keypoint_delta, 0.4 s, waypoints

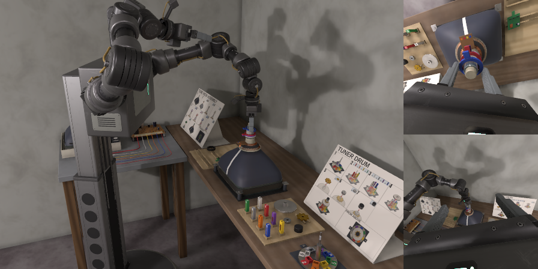R -21 154 1272, 71 29 64, 68 -8 -73, 110. L 228 608 1599, 2 100 0, 14 0 99, 52. Base. Camera 1650, -1 37 93, 100 1 0

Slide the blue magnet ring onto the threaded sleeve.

R500500500 L488502501511500490514501509 B500500500
